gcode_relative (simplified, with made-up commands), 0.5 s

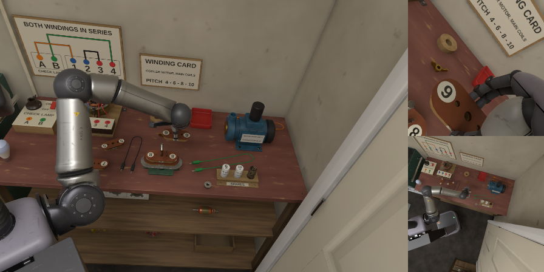R 240 -542 190, -1 -1 -100, 80 -59 0, 40, tips 13 13 104, 20 65 105, 5 65 105, -9 36 47. Base. Camera -363 -132 921, 52 -48 -71, -58 -81 12

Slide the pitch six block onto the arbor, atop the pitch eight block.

G91 G1 X0.3 Y0.4 Z0.1 A0.0 B0.0 C0.0 S25.7
M100 (base) 24.0 43.3 -0.1
